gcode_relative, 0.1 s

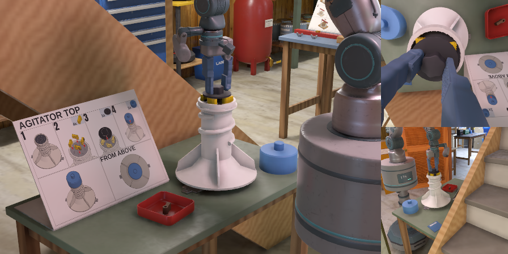R 505 131 291, 0 0 -100, 11 99 0, 36. Base. Camera -925 1052 778, 81 -48 -34, -51 -86 0

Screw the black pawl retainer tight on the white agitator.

G91 G1 X3.8 Y-2.2 Z0.0 A0.1 B0.0 C-12.6 S26.5
